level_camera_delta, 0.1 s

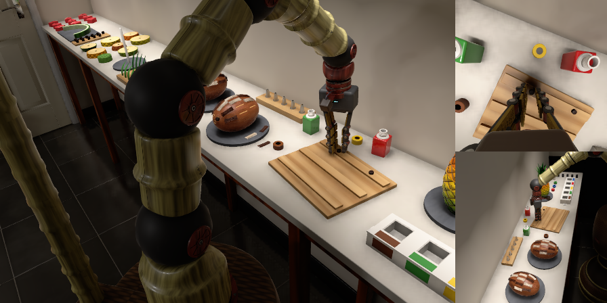R 254 619 911, 5 100 -3, 83 -6 -55, 19. Base. Camera 1510, -6 55 83, 99 11 0

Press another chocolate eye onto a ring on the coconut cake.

R500500500500500500490 B500500500
